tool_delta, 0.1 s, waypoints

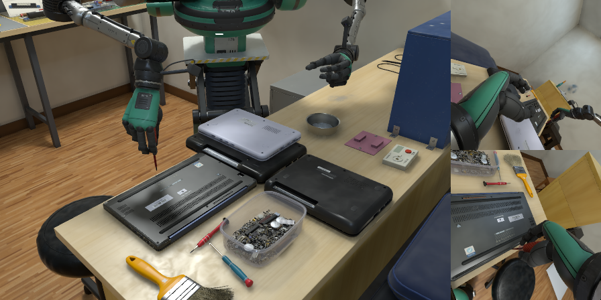R -184 482 832, -5 98 20, -16 19 -97, 10, tips 16 33 124, 24 59 126, 6 56 125, -10 43 56, -22 42 51. L 239 377 1042, -89 2 -46, -46 3 89, 42, tips 15 -18 124, 23 -75 126, 6 -75 125, -10 -40 66, -21 -39 60. Base. Camera 584, -1 51 86, 100 2 0

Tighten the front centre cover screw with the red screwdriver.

R500501502503505529491t500516495i499491497m500497498r500500500l500500500 L500500500500500500501t500500500i500500500m500500500r500500500l500500500 B500500500
